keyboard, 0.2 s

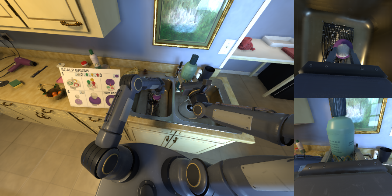R 215 362 428, -12 0 99, 99 0 12, 60. L 100 744 611, 4 95 32, 99 0 -11, 41. Base. Head 10 53. Camera 1586, 0 80 60, 100 0 0

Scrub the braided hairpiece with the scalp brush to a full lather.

R> x10 L> a2 f9 s15 e1 x10
